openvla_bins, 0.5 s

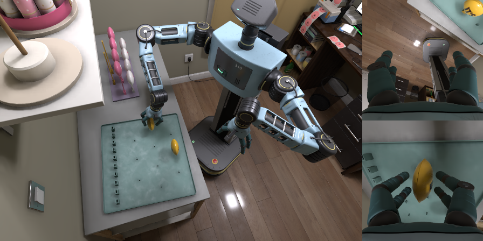R -170 5 1236, -29 54 79, 93 -2 36, 50, tips 18 -33 130, 19 33 131, -19 33 131, -19 -33 131. L 223 77 940, -3 51 86, -70 -63 35, 112, tips 19 66 131, 19 -66 131, -19 -66 131, -19 66 131. Base. Camera 1157, 3 -52 -86

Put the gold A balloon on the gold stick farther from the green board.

128 129 130 128 130 127 87 128 132 129 128 124 128 128 124 128 128 132 128 128 128 128 128 128 128 255 128 128 128 128 128 128 128 128 128 128 128 128 128 128 128
